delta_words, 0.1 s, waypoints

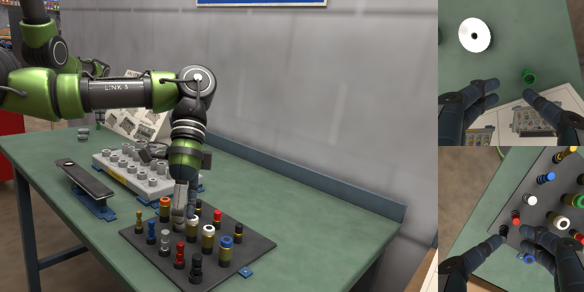R -41 319 521, 0 100 0, 7 0 100, 23, tips 0 -20 145, 12 19 146, -12 19 146. L -507 390 1412, 1 100 -4, -30 4 95, 30, tips 0 24 145, 12 -23 147, -12 -23 147. Base. Camera 440, 3 32 95, 100 -9 0

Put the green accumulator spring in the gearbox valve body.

R near 1 open 1t500500500i500500500m500500500 L left 20 down 12 away 25 tipaway 0 open 1t500500501i500499499m500500500 B500501500
